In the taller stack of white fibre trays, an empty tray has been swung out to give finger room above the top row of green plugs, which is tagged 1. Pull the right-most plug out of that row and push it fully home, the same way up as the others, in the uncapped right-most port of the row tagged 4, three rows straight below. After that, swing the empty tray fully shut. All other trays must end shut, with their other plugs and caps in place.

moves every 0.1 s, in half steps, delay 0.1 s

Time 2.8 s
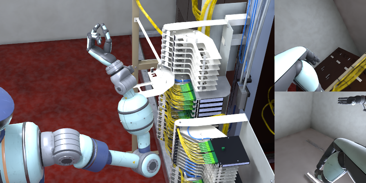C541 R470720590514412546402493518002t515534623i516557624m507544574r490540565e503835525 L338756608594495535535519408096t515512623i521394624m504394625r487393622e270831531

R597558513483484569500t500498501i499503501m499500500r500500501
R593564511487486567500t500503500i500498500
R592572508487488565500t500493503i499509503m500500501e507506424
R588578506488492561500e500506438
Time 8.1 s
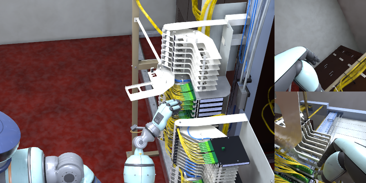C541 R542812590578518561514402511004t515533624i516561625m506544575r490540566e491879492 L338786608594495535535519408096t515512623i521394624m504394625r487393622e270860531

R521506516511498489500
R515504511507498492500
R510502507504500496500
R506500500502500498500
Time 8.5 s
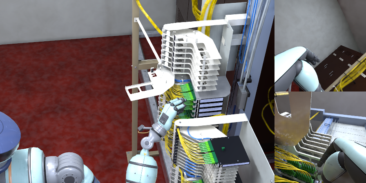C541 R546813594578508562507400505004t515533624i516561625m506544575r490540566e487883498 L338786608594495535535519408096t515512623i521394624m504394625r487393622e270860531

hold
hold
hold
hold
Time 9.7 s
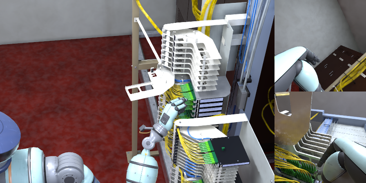C541 R547813594578507562506400504004t515533624i516561625m506544575r490540566e487883498 L338786608594495535535519408096t515512623i521394624m504394625r487393622e270860531

R509498509
R511498511
R513498509
R510498505
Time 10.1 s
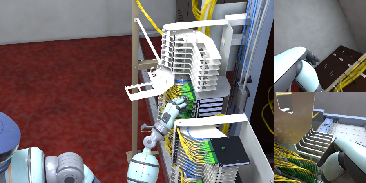C541 R549812596578507562506400504004t515533624i516561625m506544575r490540566e488883501 L338786608594495535535519408096t515512623i521394624m504394625r487393622e270860531

R506500502
R504500500
hold
hold
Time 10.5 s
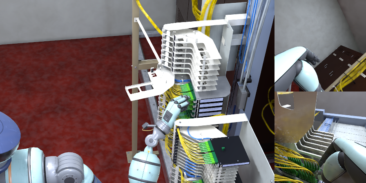C541 R550812597578507562506400504003t515534624i516561625m506544575r490540566e488882501 L338786608594495535535519408096t515512623i521394624m504394625r487393622e270860531

Rt500498500
Rt500501500i500499500
Rt500504500i500496500
R502500496
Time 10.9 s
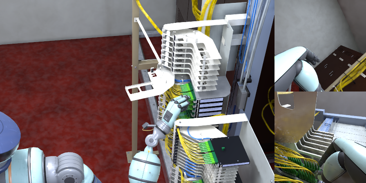C541 R550812597578507562506400504003t515534624i516560625m506544575r490540566e488882501 L338786608594495535535519408096t515512623i521394624m504394625r487393622e270860531

Rt500504500i500495500
Rt500504500i500501500
Rt500504500
Rt500504500
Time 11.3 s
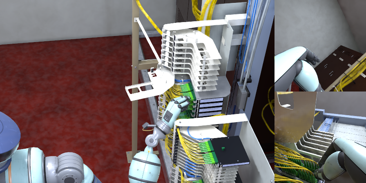C541 R550812597578507562506400504000t515539624i516558626m506544575r490540566e488882501 L338786608594495535535519408096t515512623i521394624m504394625r487393622e270860531

Rt500501500i500498500
R496498496t500506498i501491498m500500498r500500499
R490498493500504500500t501512495i502485495m500500497r500500497
R484498493500510500500t502516493i503483493m500500497
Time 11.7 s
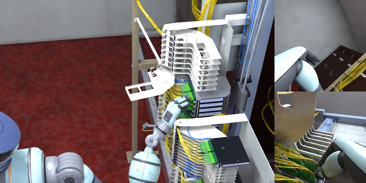C541 R549812597578507562506400504000t515541624i516557626m506544574r490540566e488883502 L338786608594495535535519408096t515512623i521394624m504394625r487393622e270860531

R477498490500514498500m500500497r500500497
R465500490504518494500t502513495i503485495m500500497r500500497e455526543
R457502487509520489500t501508497i501491497m500500497e430536555
R459502489511520483500t501507498i500492498m500500497r500500497e416536560
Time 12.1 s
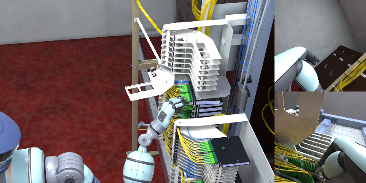C541 R543812594585503552503400501000t515542624i517556626m506544570r490540562e478888507 L338786608594495535535519408096t515512623i521394624m504394625r487393622e270860531

R464504493512516479500t502508498i501491497m500500497r500501497e435524544
R468506496512514477500t501507498i501492498m500500497e477508514
R468506496512514475500i502491497m500500497r500501497e508498497
R470504496510514473500t502509497i502489496m500500497r500501498
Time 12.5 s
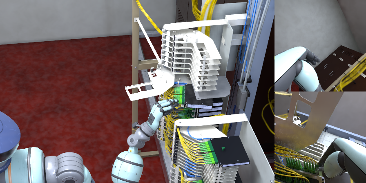C541 R536813593590485541487401493000t515542624i516557626m506544566r490541558e470892510 L338786608594495535535519408096t515512623i521394624m504394625r487393622e270860531

R468504498510514473500t502511496i502487495
R466502500510514475500t502512495i502486494m500501498r500501499
R464502501510516475500t502514495i502484494r500501499
R468502502505516480500t503516494i503483493
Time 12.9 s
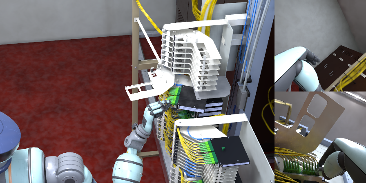C541 R528813593589464529466407488000t515542624i516556626m506545563r490542556e475890507 L338786608594495535535519408096t515512623i521394624m504394625r487393622e270860531

R470500502503514486500t503515494
R478498500503512492500t503512495i503485494
R486498501500508496500t502506498i502490497m500500499
R494498500500504498500t501505498i501492497
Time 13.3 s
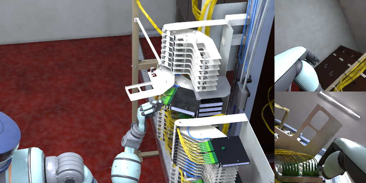C541 R522813593587455519457411490000t516543624i517556626m506545563r490543556e475890510 L338786608594495535535519408096t515512623i521394624m504394625r487393622e270860531

Rm500500501
Rm500500501
hold
hold
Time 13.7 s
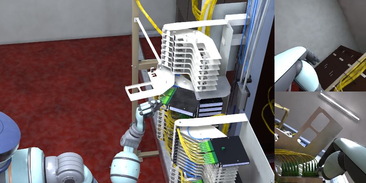C541 R521813593587455518456411490000t516542624i516557626m506545563r490543556e475890510 L338786608594495535535519408096t515512623i521394624m504394625r487393622e270860531

R496498498500502500500
R488498501500506500500
R476498504502512500500
R467496508502518500500
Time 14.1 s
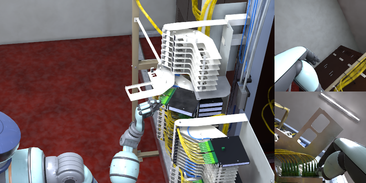C541 R519813594588455515456411492000t516541624i516556626m506545563r490543556e472890512 L338786608594495535535519408096t515512623i521394624m504394625r487393622e270860531

R457496515500524500500e456506559
R450496521498528500500e449504567
R448498524498530500500t501507498i501491497r500500501
R448498526500530500500t502509497i502490496
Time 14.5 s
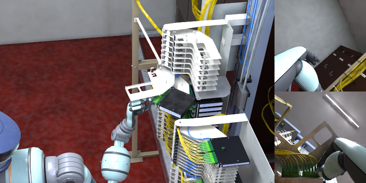C541 R510813597589455498455411501000t515541624i516556626m506545563r490543556e462892523 L338786608594495535535519408096t515512623i521394624m504394625r487393622e270860531

R450496529500530500500t502511496i502488495
R452496533500532498500t502513496i502486495r500500499
R455496535500532498500t502514495i502485495m500500499e487476569
R457496537498530500500t503516494i503484494e499470566
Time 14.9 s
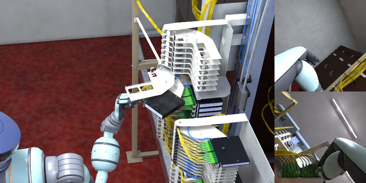C541 R498813603586455476456411511000t515542624i516556625m506545563r490543556e456889536 L338786608594495535535519408096t515512623i521394624m504394625r487393622e270860531

R461496539498530500500i503484493e505464567
R463496540500530500500e509458569
R471496536500528500500t502513495i502486494e503460566
R480496533498522500500t500507498i501494498m500500501r500500501e500462558
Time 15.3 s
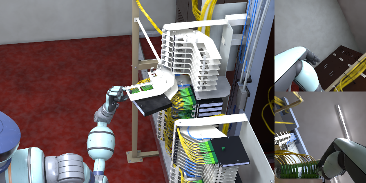C541 R489813612579455457460411521000t515544623i517551624m506545562r490543556e457883548 L338786608594495535535519408096t515512623i521394624m504394625r487393622e270860531

R488500521500516500500t501507497m500500502e501470542
R493498512500510500500t501509497i502491497r500500502e502474534
R496498504t502511496i502489496e498484522
R500498498500502500500t502512495i502488495e497488516
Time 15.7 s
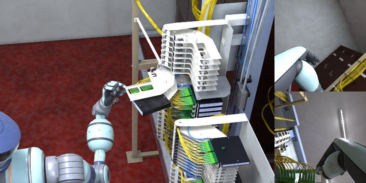C541 R486813616573455449463411525000t515543624i517553625m506545564r490543557e458879553 L338786608594495535535519408096t515512623i521394624m504394625r487393622e270860531

Rt502514494i502486494r500500499
Rt502515494i502485494m500500499
Rt502511496i502489496m500500498r500501498
R501498492504500504500t501506497i501494497m500499500r500500501
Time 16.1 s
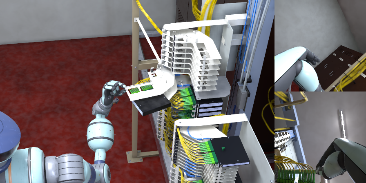C541 R486813616573455449463411525000t514543623i516553625m506545564r490543557e458879553 L338786608594495535535519408096t515512623i521394624m504394625r487393622e270860531

R503498488508500507500t501497499i500502499m500498504r500499505
R507498484511498511500t501490501i499509501m500497508r500497509
R512498479513498517500t500489501i499509502m500499509
R514498477511500519500t500492501r500499505
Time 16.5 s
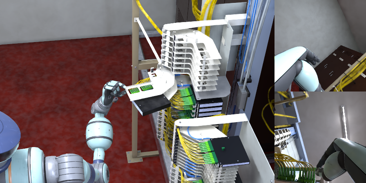C541 R487813614576463447469407519000t515538624i516557625m507542569r490541563e455879554 L338786608594495535535519408096t515512623i521394624m504394625r487393622e270860531

R518498477511500517500i499503500m500501504
R517496481509500511500
R515498485505500508500
R509498491
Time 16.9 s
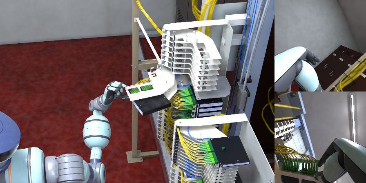C541 R491813610579475444479403513005t515532624i515562626m507543574r490541566e453879554 L338786608594495535535519408096t515512623i521394624m504394625r487393622e270860531

R504498494502500502500t500501500
hold
hold
R500498496
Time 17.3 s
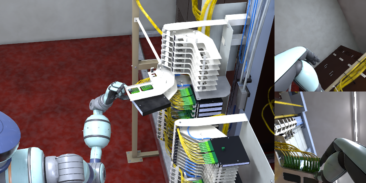C541 R492813609580477444481403512005t515533624i515562626m507543575r490541566e453879554 L338786608594495535535519408096t515512623i521394624m504394625r487393622e270860531

hold
hold
Rt500503500i500496500
R500498496498500500500t500504500
hold
